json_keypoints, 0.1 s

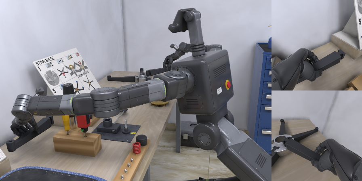R 620 -599 91, 21 38 -90, 91 -42 3, 23, tips 17 28 124, 20 67 126, 4 64 126, -13 62 121, -28 60 110. L 541 618 91, 10 -46 -88, -98 -21 0, 26, tips 16 -26 124, 20 -68 126, 4 -67 125, -13 -65 121, -28 -64 109. Base. Camera -448 1118 591, 60 -74 -32, -79 -62 -4
{"right": {"points": [595.1, -644.2, 199.6, 600.6, -589.8, 90.6, 639.4, -607.9, 92.0], "thumb": [16.8, 27.8, 123.7], "index": [20.1, 66.8, 125.8], "middle": [4.3, 64.5, 125.7], "ring": [-12.9, 61.6, 121.0], "little": [-28.0, 60.3, 109.6]}, "left": {"points": [528.3, 673.3, 196.9, 517.8, 613.2, 91.0, 563.3, 623.0, 91.1], "thumb": [15.9, -26.2, 124.0], "index": [20.2, -68.4, 125.6], "middle": [3.9, -66.9, 124.8], "ring": [-12.7, -64.8, 121.4], "little": [-28.0, -64.3, 109.3]}, "base": [0.0, 0.0, 0.000]}

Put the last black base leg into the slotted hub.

{"right": {"points": [594.0, -645.6, 194.9, 607.2, -593.6, 86.7, 632.6, -605.5, 87.7], "thumb": [18.2, 58.0, 111.5], "index": [20.0, 52.5, 121.5], "middle": [4.8, 53.1, 120.8], "ring": [-12.4, 57.3, 119.6]}, "left": {"points": [528.2, 673.4, 197.8, 524.9, 614.8, 91.9, 556.1, 621.5, 92.0], "thumb": [19.0, -58.1, 111.1], "index": [20.4, -52.3, 121.3], "middle": [4.7, -58.8, 122.0], "ring": [-12.3, -59.8, 119.8], "little": [-27.9, -65.0, 109.3]}, "base": [0.1, -0.1, 0.000]}
